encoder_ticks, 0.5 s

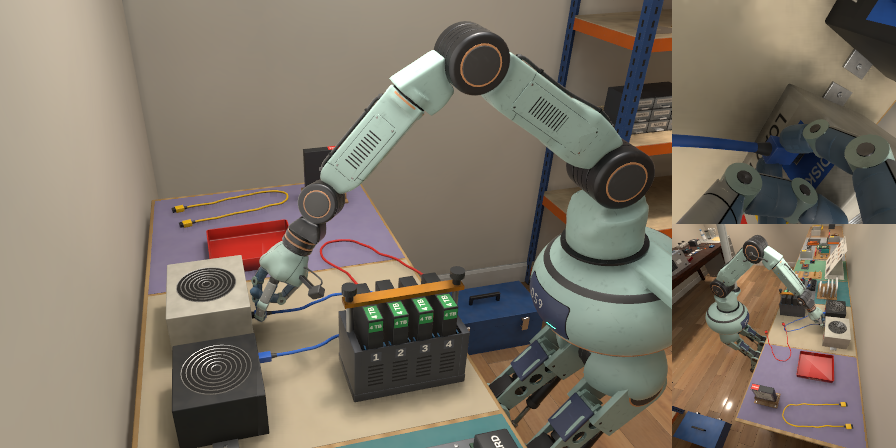R joints 3 37 93 29 10 -31, 647 -15 57, 52 5 -85, 86 0 52, 21, tips 0 29 103, 13 -2 142, -12 -5 140. Torso joints 239. Base. Camera 688 898 757, -18 -85 -49, -98 22 -2
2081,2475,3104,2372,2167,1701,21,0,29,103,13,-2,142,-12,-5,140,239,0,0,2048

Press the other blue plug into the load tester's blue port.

2077,2476,3110,2423,2144,1651,6,0,29,103,-9,-5,129,9,-5,128,239,0,0,2048
